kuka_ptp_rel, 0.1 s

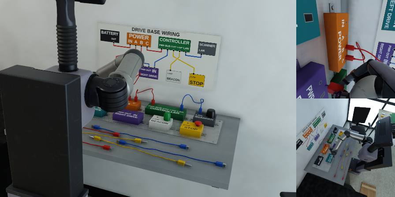R joints 104 -2 54 84 65 89 -105, 535 -2 86, 0 -68 -74, 100 0 0, 3, tips 12 27 104, 14 48 106, 5 38 53, -8 36 47. Torso joints 772. Base. Camera -859 -579 735, 88 28 -38, 32 -95 5

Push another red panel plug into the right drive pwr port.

PTP_REL {A1 -0.48, A2 -0.79, A3 -0.67, A4 -0.55, A5 -0.75, A6 0.19, A7 0.86}
GRIP(0.0)
